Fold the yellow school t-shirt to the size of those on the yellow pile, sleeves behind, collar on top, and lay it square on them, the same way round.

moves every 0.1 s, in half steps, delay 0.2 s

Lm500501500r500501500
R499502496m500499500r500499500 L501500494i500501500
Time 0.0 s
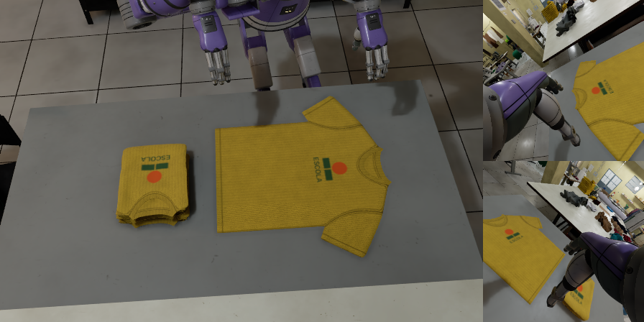C555 R470733486500600500527500404096t515488623i521606624m504606625r487607622e410729538 L565746496500600500473500596096t515512623i521394624m504394625r487393622e625716551

R500504490 L502502489500502500500
R500508477500502500500t500502500i500499500r500497500 L503506478t500495501i500503501m500502500r500502500
R501512464500504500500t500513503i500493502m500496500r500495500 L505510464500504500500t500484504i500508503m500506501r500505500
R500518450500506500500t500502501i500498501m500497500r500498500 L507514447500506500500t500496501i500505501m500505500r500505500
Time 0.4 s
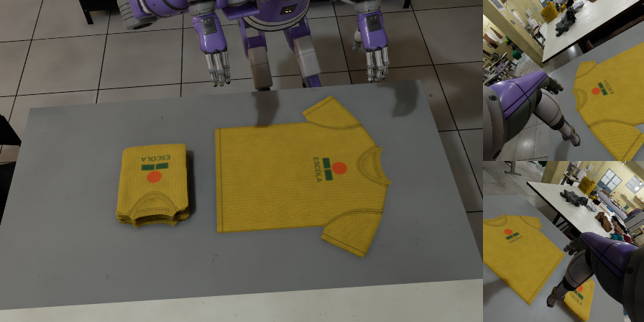C555 R470734483500600500527500404096t515488623i521605624m504606625r487605622e410729537 L565746493500600500474500596096t515511623i521396624m504395625r488395622e625717550

R498524438500508500500t500503501i500496501m500495500r500496500 L510518434500508500500t500492501i500505501m500501500r500506500
R498532428500510500500t500503500i500495500m500495500r500495500 L511524422500508500500t500484501i500509501m500503500
R499540420498510501500t500505500m500495500 L512530413498508501500t500499499i500502499m500504500r500504500e482518476
R499544416497508500500m500495500r500495500 L513534412497510500500t500498498i500501499m500510500r500505500
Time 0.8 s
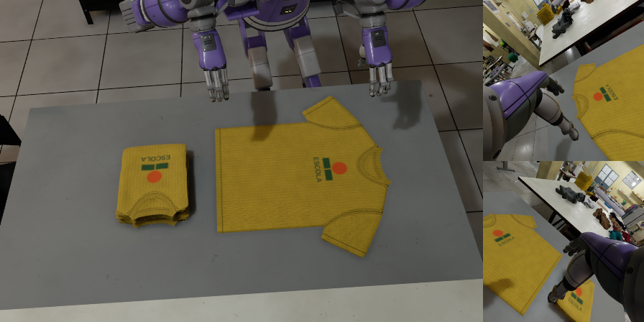C555 R469739470500600501521501402090t515494625i521599626m504600625r488600622e413730532 L567750479500600501479499598083t515499626i521404626m504399626r488401622e622721546

R498548418499508498500t500503499i500496499m500494500r500495500 L512538413497510500500t500509498i500499499m500505500r500505500
R499552423500510500500t500503500i500496500m500495500r500495500 L510542417498508501500t500501499i500503500m500504500r500505500
R499556426498510501500t500505500i500495500m500495500r500495500 L511546422500508500500t500497500i500505500m500505500r500505500
R499556433497508500500t500505500i500494500m500495500r500495500e517506482 L510546427499508498500t500492500i500509500r500505500
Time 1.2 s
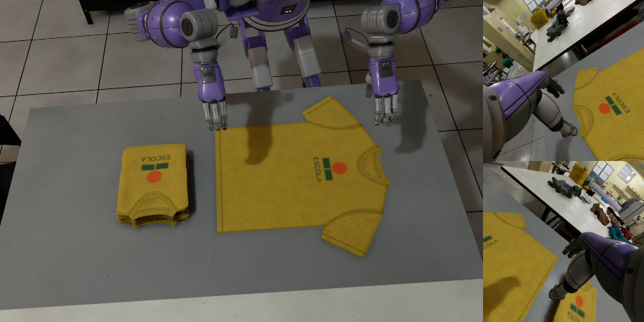C555 R469749453500600501514501401078t515500624i521593625m504594625r488593622e418732526 L570758460500600501486499599078t515500625i521406626m504407626r488407622e616726539

R498560438497506500500t500505500m500495500r500495500 L509548433497506500500t500497500i500504500m500505500r500505500
R499558446498506501500t500504500i500495500m500495500r500495500 L508548441497506500500t500497500i500504500m500505500r500505500
R500562447500506500500t500504500i500495500m500495500r500495500 L506552445t500498500i500504500m500505500r500505500e466522478
R500562454t500504500i500495500m500495500r500495500 L505552451498504501500m500505500r500505500
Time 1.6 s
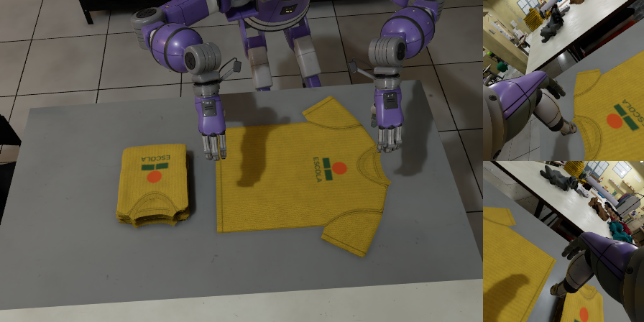C555 R469762439500600501509501400067t515506625i521587625m504588625r488587622e422734520 L572769445500600501491499600066t515494625i521413626m504413626r488413622e608732533

R500564460497504500500t500504500i500495500m500495500r500495500 L504552456498504501500t500498500i500504500m500505500r500504500
R501568464t500504500m500496500 L504556462t500498500i500503500
R500568470t500504500 L503554468t500497500
R501570474t500510500i500494500m500497500 L502558473499502498500
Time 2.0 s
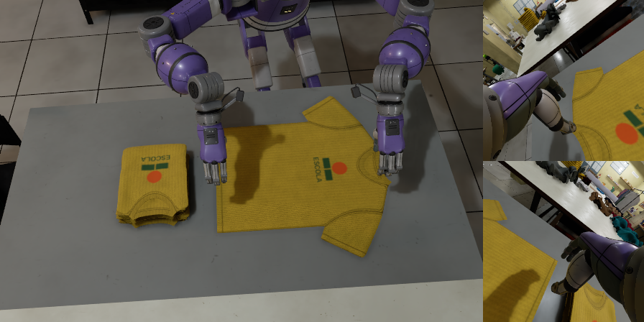C555 R469777429500600500506500400056t515510625i521581625m504582625r488582622e426738516 L573781435500600501494499600058t515492625i521418626m504419626r488418622e600738529

R500568480t501521497i500487499m500494499 L501560479t500497500
R502566486t500503500i500498500m500498500 L501558484t500495499i500504499m500502499
R500564490500502500500t500494500i500505500m500502500 L502554489t501486498i500509499m500505499
R500556493 L500546493t500499500i500499500m500499500
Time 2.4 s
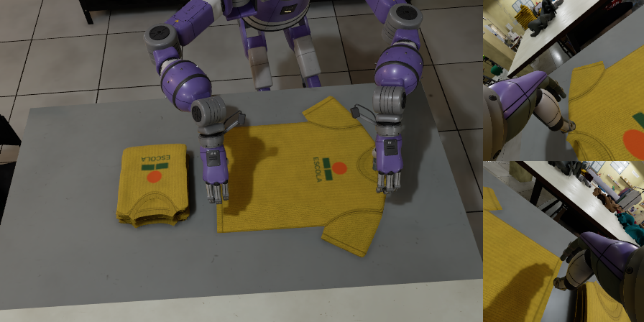C555 R469792425500600500506500400034t516525623i521572625m504577625r488581622e429743514 L573794431500600500495500600053t515488625i521420625m504420625r488419622e594745527

R502544496m500502500 L499538496i500497500m500498500
R500530497 L500526497
R499520498 L500516500m500499500
R500510500 L500510500
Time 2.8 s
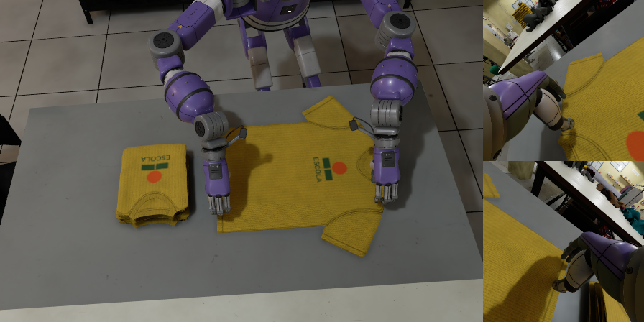C555 R469802423500600500505500400051t515514624i521580625m504580625r488581622e430747513 L573803429500600500495500600051t515486625i521420625m504420625r488419622e591749526

hold
hold
R500500500
R500504500 L502502499
R500506500 L503506500498500501500
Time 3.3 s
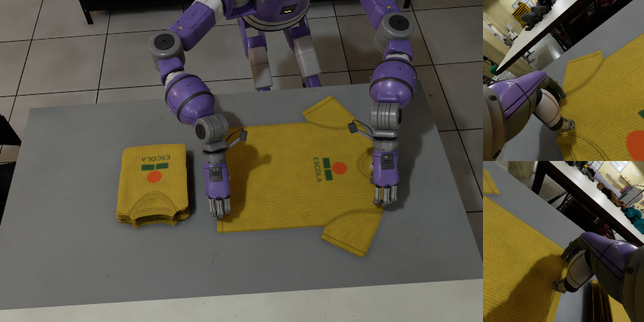C555 R469803424500600500505500400051t515514624i521580625m504580625r488581622e430747513 L573803429500600500495500600052t515487625i521420625m504419625r488419622e591750526

R500510500497500500500 L501510502
R500514500 L501514502
R498514501497500500500 L500514500497500500500
R497512500 L500514500
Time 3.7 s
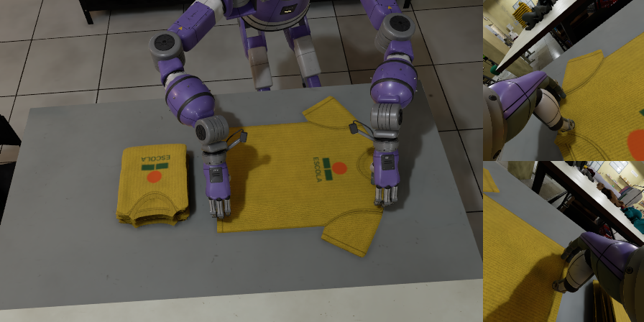C555 R469805424500600499505499400051t515514624i521580625m504580625r488581622e430748513 L573805430500600499494501600052t515487625i521420625m504419625r488419622e591751527

R500512500 L501512502
R500510500498500501500 L500508500
hold
R500506500500500500500
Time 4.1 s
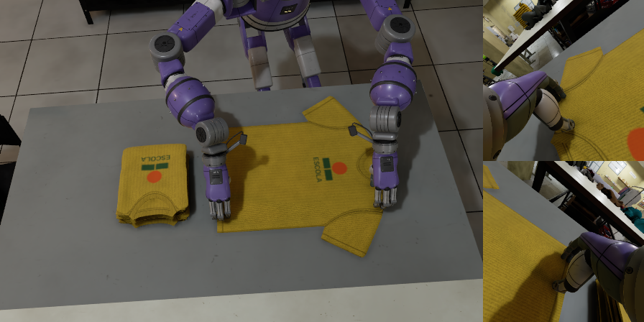C555 R469807423500600497506497400052t515514624i521580625m504580625r488581622e430749514 L573807430500600498494502600052t515487625i521420625m504419625r488419622e592753527

hold
hold
Rt500505500i500495500m500495500r500495500 L500506500497500500500t500495499i500505500m500505500r500505500
Lt500495500
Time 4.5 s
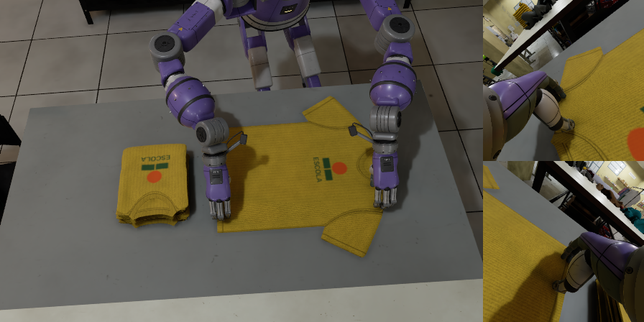C555 R469807423500600498506498400052t515514624i521580625m504580625r488581622e430749514 L573807430500600498494502600052t515486625i521420625m504419625r488419622e592753527

Rt500502500i500499500m500501500r500494500 L502506499500500500500r500505500
Rt502518497i500492499m500497499r500495500 Lt501483497i500508499m500503499r500505500e499494498
Rt503534491i500483496m500492498 Lt503467491i500516497m500508498r500505500
Rt504542485i499477494m500487497 Lt504460486i499521495m500511497r500505500
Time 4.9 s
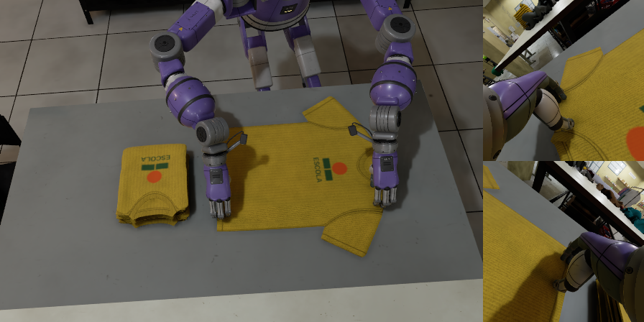C555 R469807424500600498506498400045t515517624i521576625m504578625r488575622e430749514 L573807430500600498494502600042t515482624i521426625m504424625r488424622e592752527

Rt503527490i499483496m500489498r500495500 Lt502477492i500514496m500510498r500506500
Rt500506499i500493499m500493499r500492500 Lt500497501i500505500m500506500r500508500
Rt500495504i500497500m500498501r500492500 Lt498509506i500501501r500508500
Rt499493504i500498500 L500500500t498510505i500500501m500500501r500505500
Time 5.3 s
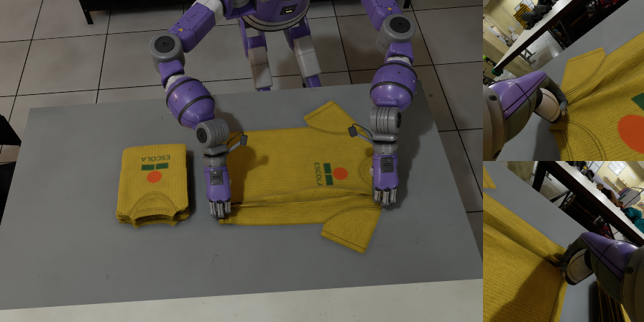C555 R469808423500600498506498400000t517548616i520561623m504564622r488569622e430749514 L574808429500600497494503600000t518451616i521440622m504436622r488432622e592752527

Rt499487505i500502501m500503502r500501500 Lt499514505i500495502m500497502r500499500
Rt499482505i501508502m500505502r500505500 Lt499516504i500490502m500494502r500494500
Rt499482504i501509502m500506502r500506500 Lt499516503i500490502r500493500
Rt499486503i501509502m500505502 Lt499514502i500490501m500495501
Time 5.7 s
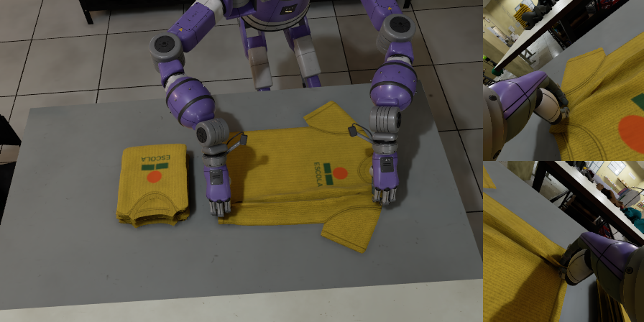C555 R469808423500600497506497400012t516536622i521563624m504565624r488567622e430749514 L574808429500600497494503600013t516465622i521438624m504434624r488434622e593752527

Rt499489502i500506501m500504501 Lt499513502i500493501
Rt499491502i500504501 Lt499511502m500499500
Rt499492501 Li501497501
Rt500502501i500495500m500495500r500495500 Lt500497500i500504500m500505500r500505500
